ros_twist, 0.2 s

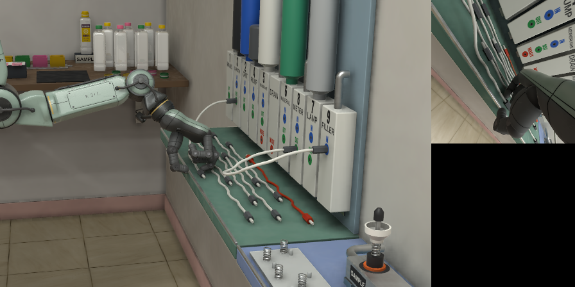R 598 -83 3, -1 -48 -88, 100 -2 0, 15, tips 22 32 129, 23 80 131, 8 53 90, -13 49 80. Camera 163 -1747 552, 27 93 -26, 96 -28 2

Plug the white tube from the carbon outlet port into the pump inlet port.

twist: {linear: {x: 0.000, y: 0.000, z: -0.005}, angular: {x: 0.00, y: 0.00, z: 0.00}}
gripper: {position: 0.008}
thumb: {thumb_x: 0.000, thumb_y: 0.010, thumb_z: 0.000}
index: {index_x: 0.000, index_y: -0.005, index_z: 0.000}
middle: {middle_x: 0.000, middle_y: 0.000, middle_z: 0.000}
ring: {ring_x: 0.000, ring_y: 0.000, ring_z: 0.000}
